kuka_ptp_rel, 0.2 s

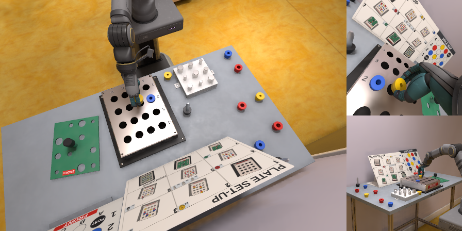R joints 18 31 -5 79 7 33 -6, 598 -198 97, 0 0 -100, 94 -34 0, 27, tips 13 20 104, 18 60 105, 4 59 105. Torso joints 493. Base. Camera 926 -187 660, -35 13 -93, 39 92 -1

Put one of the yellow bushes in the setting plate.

PTP_REL {A1 -0.01, A2 0.13, A3 0.04, A4 0.36, A5 0.02, A6 -0.49, A7 -0.02}
GRIP(12.3)
